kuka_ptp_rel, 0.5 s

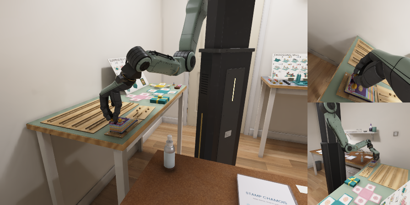R joints -114 18 83 -37 -94 78, -33 543 75, 0 1 -100, 85 53 0, 4, tips 18 44 148, 31 68 150, 8 66 148, -14 51 67. Torso joints 735. Base. Camera -705 721 342, 84 -46 -30, -49 -87 -1

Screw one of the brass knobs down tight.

PTP_REL {A1 0.47, A2 12.32, A3 -19.60, A4 3.30, A5 -14.64, A6 33.30}
GRIP(0.0)
